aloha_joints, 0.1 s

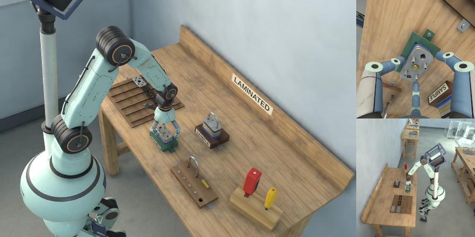R joints -14 17 125 -4 30 3, 362 92 57, 0 0 -100, 97 24 0, 81, tips 0 -34 146, 48 28 147, -47 29 147. Torso joints 268. Base. Camera -16 -995 1317, 26 65 -71, 94 -33 5
[-0.238, 0.302, 2.175, -0.072, 0.525, 0.054, 0.57, 0.000, -0.034, 0.146, 0.048, 0.028, 0.147, -0.047, 0.029, 0.147, 0.268, 0.000, 0.000, 0.000]

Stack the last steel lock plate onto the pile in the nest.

[-0.238, 0.305, 2.175, -0.073, 0.522, 0.055, 0.59, 0.000, -0.037, 0.147, 0.049, 0.028, 0.146, -0.049, 0.028, 0.147, 0.268, 0.000, 0.000, 0.000]
